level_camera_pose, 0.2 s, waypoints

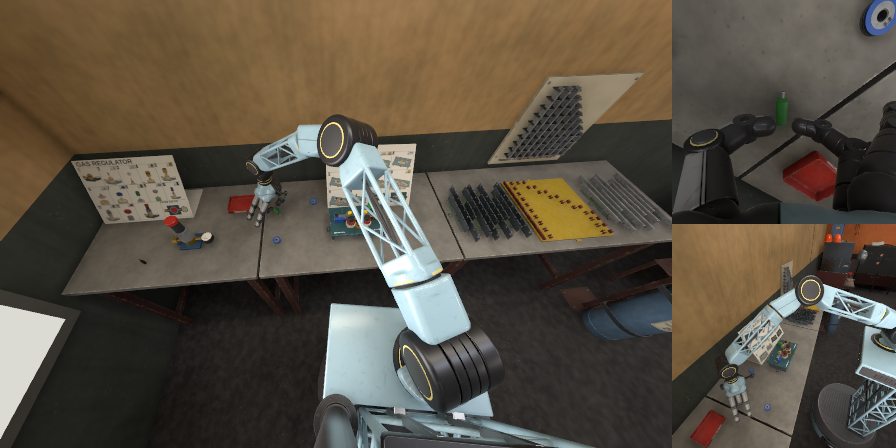R -299 869 692, 0 100 -1, -66 0 -75, 19, tips 0 -22 158, 30 124 157, 0 20 160, -30 125 157. Base. Camera 1768, 0 83 56, 100 0 0
R425717423500600499434500425019t500500500i500500500m500500500r500500500 B500500500

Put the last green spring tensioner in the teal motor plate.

R426721423500600499434500425018
